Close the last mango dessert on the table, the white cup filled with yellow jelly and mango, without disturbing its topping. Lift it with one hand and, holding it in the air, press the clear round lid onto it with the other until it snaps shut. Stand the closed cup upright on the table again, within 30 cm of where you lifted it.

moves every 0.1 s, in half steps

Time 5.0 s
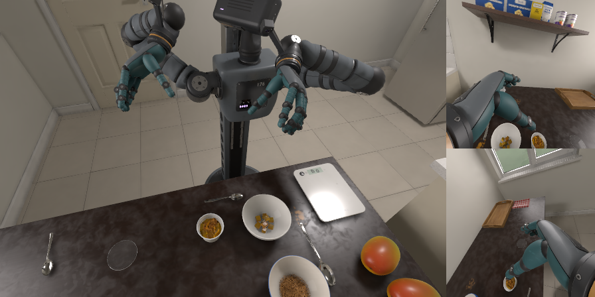C547 R455572366523559423403514481096t515488623i521606624m504606625r487607622l472604602e427567452 L524577353440558445455532583096t515512623i521394624m504394625r487393622l472396602e604582398

R502498502 L502500502
hold
hold
R502500504
L502498504
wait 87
Rt509505502i500504498m500501500
Rt540529500i501512494m500511498r500505499l500501499
Rt559560485i504528483m500526493r498515494l497504497
Rt549584465i505536474m500535486r497524488l493512491
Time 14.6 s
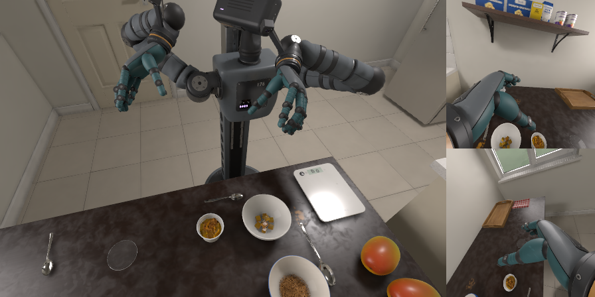C547 R455572366523559423403514481089t553513623i522615620m504618624r487612620l472604603e427567452 L524577353440558445455532583096t515512623i521394624m504394625r487393622l472396602e604582398

Rt507588452i505529476m501530483r496526484l489518485
Rt483562464i503514486m501518487l491516485
Rt483529482m500511491l494510488
Rt491507497i498496504m500503498l498503496
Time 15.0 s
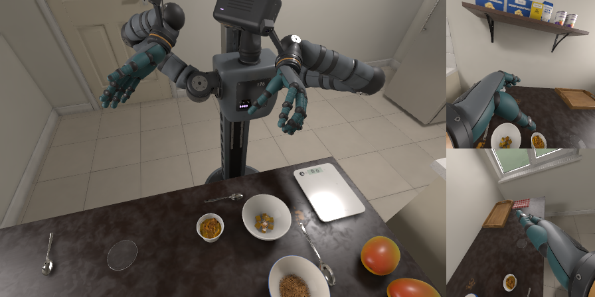C547 R455572366523559423403514481030t562600576i527640601m505650606r483638605l461621588e427567452 L524577353440558445455532583096t515512623i521394624m504394625r487393622l472396602e604582398

Rt496492507i492473520m499475515r500486509l499500500
Rt490478512i490441527m499421515r502443515l503471516
Rt481464510i494421518m501399478r506409488l511432507
Rt469456499i498436504m503425455r506421456l516422478
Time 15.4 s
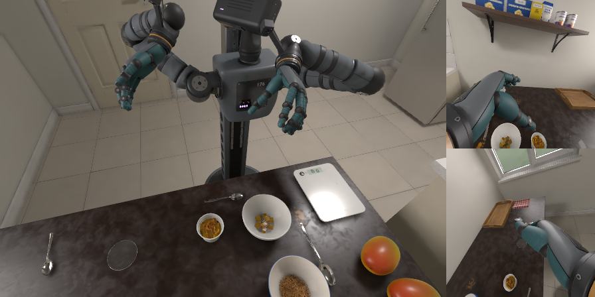C547 R455572366523559423403514481000t550582588i517586629m504575619r485581619l465590604e427567452 L524577353440558445455532583096t515512623i521394624m504394625r487393622l472396602e604582398

Rt472464493m502468459r506458452l512448460
Rt482479494i500490498m501495484l508483465
Rt491490498i500498500m500498493
Rt496496498i500498500m500500495r500500495l501500494
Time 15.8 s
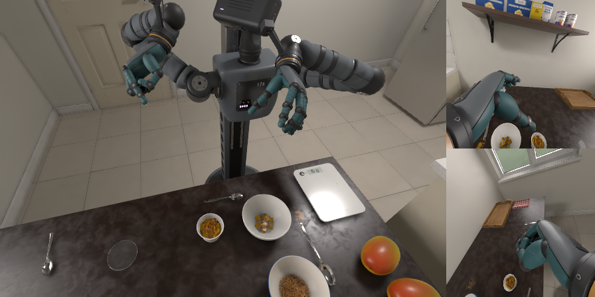C547 R455572366523559423403514481000t523547582i517552626m506544578r490539571l478538562e427567452 L524577353440558445455532583096t515512623i521394624m504394625r487393622l472396602e604582398

Rt498498499i500498499r500501495 Lm500503500
Rt499499499i500497499 Li498500500m500520498r500513502l500503502
Li496500500m500547483r501546492l502524507
Ri500498500 Li495500500m502556459r502561468l506556494
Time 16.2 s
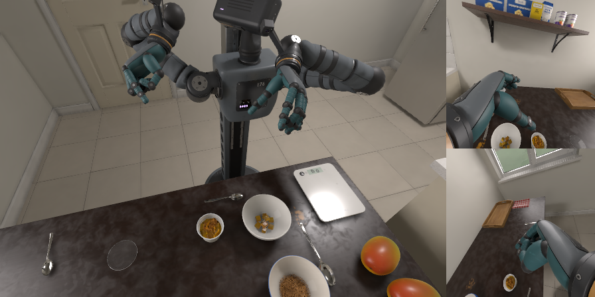C547 R455572366523559423403514481000t521545581i517549625m506544574r490540566l478538560e427567452 L524577353440558445455532583091t515512623i519394624m504417622r488411623l472402606e604582398

Ri500499500 Lm502540454r502551450l507561465
Li498500500m502516466r501521456l504539454
Lr501505475l502510464
Ll500500488
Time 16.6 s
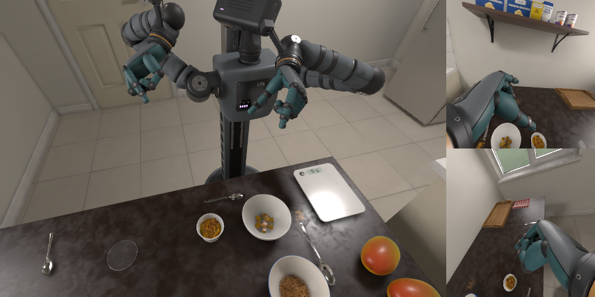C547 R455572366523559423403514481000t521544581i517548624m506544574r490540566l478538560e427567452 L524577353440558445455532583072t515512623i516395624m506456575r489460570l478462565e604582398

Lr501500496l501500498
R504498500500496502500 L502504502500502498500r500500498l501500498
R505498494502490504500e486510480 L502510504500504496500l501500498
R507498489501482506500e474520465 L502518504503508492500r500500499
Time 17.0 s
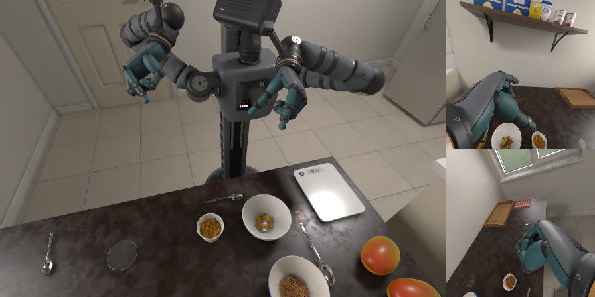C547 R456572365525560424403512478000t521545581i517548624m506544574r490540566l478538560e426568450 L524578353440559446457533584072t515512623i516395624m506456574r490460567l479462561e605583398

R510498483503476506500e472522463 L502524504503510490500l500500499
R510496479503470508500e478522465 L502530504503512488500
R512496477503468510500e477524467 L501534506503514486500
R512498477503466512500e481522466 L501536508504516484500l500499499
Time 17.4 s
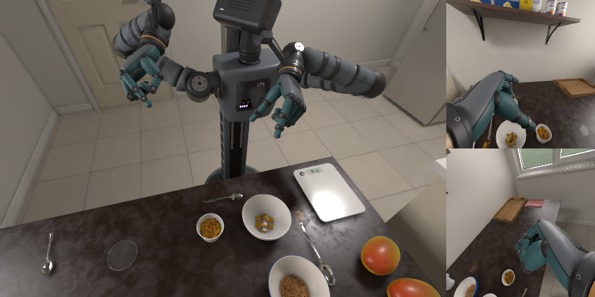C547 R458572360537564433410507458000t521545581i517548624m506544574r490540566l478538560e420573443 L524585353441566453468534588072t515512623i516395624m506456574r490460566l479462560e607586399

R511500475503464512500 L501540508506518483500
R511498473503464512500 L501542508506520483500
R511500473503466512500 L501542508504520482500
R509500473501466512500 L503542508504518482500
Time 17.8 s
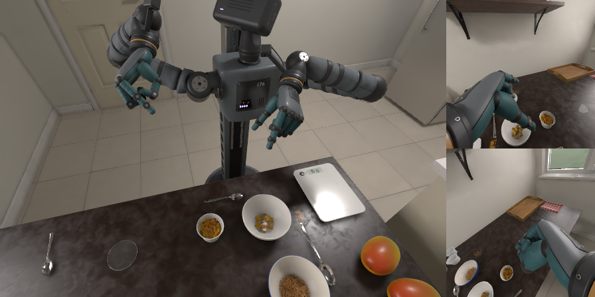C547 R461572354547570446424501435000t521545581i517548624m506544574r490540566l478538560e417578435 L524594355445576465486533593072t515512623i516395624m506456574r490460566l479461560e611590400

R507500471499466512500 L503542508504518484500
R505502470499466512500 L499542510504520484500
R505502470497464512500 L501542510504520484500
R503504468495464512500 L503540510504520484500
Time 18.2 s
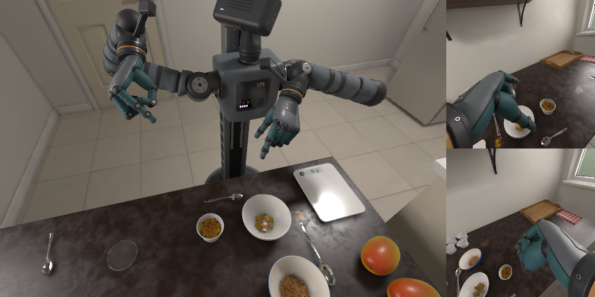C547 R462573348554574459445494417000t521545581i517548624m506544574r490540566l478538560e415582427 L524604357450583475504531595072t515512623i516395624m506456574r490460566l479461560e613594401

R499506468495466512500 L501540512501522486500
R494510465491468513500 L501540514501522486500
R488514463487468513500 L503540514499522488500e509512509
R482520460487468513500 L503538514499524488500
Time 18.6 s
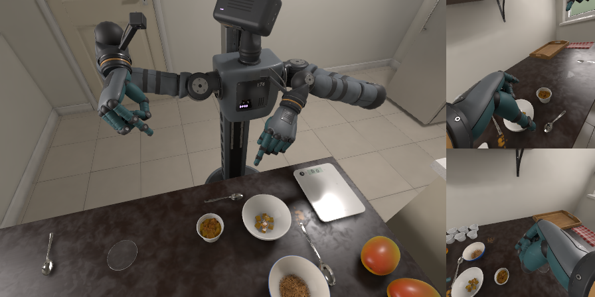C547 R460576340556577469469485406000t521545581i517548624m506544574r490540566l478538560e414589420 L525614360456588483523529593072t515512623i516395624m506456574r490460566l479461560e616598403

R478526457485470512500 L502538516499524488500
R473534455482472514500 L502538518497524490500
R467542452480472516500 L502536518497524492500
R461554450476474518500e521598432 L502536518497524492500
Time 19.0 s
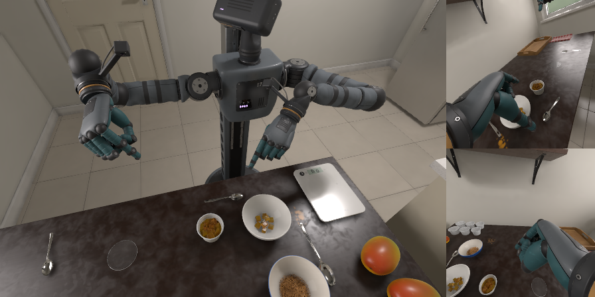C547 R454583329555579472493471405000t521545581i517548624m506544574r490540566l478538560e415601410 L525622363461592490542528586072t515512623i516395624m506456574r490460566l479461560e618602405

R455566447474480517500 L502536518495524491500
R451576451478484518500 L502536518495524493500
R450580459480486518500 L502534520495524493500
R451584465480490520500 L504534523492524495500
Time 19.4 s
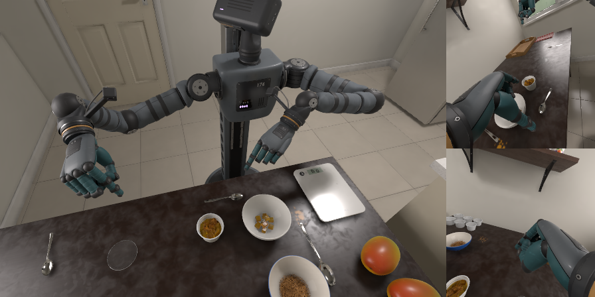C547 R443599317549580465511455411000t521545581i517548624m506544574r490540566l478538560e420620401 L525630367465593493559528576072t515512623i516395624m506456574r490460566l479461560e620606408

R453586471482494520500 L504534523490524495500
R454588477484496518500 L502534522490524497500
R456592481486498519500 L502532522490524497500
R458594483488500521500 L502532522490524497500
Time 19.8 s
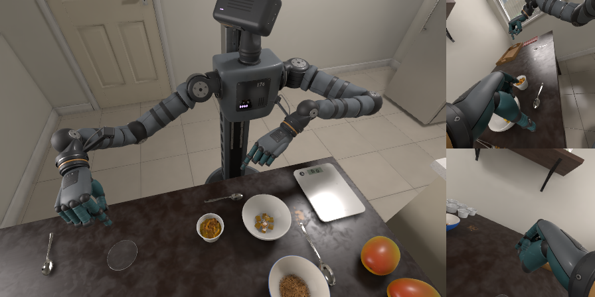C547 R432620311540581457521446418000t521545581i517548624m506544574r490540566l478538560e425631401 L525638371466594492573531561072t515512623i516395624m506456574r490460566l479461560e623611411

R459594486490502521500 L502532522490522499500
R461594490490502519500 L502530522490522499500
R461594490490502517500 L502528522488522499500
R467592490492502515500 L502524520490518499500
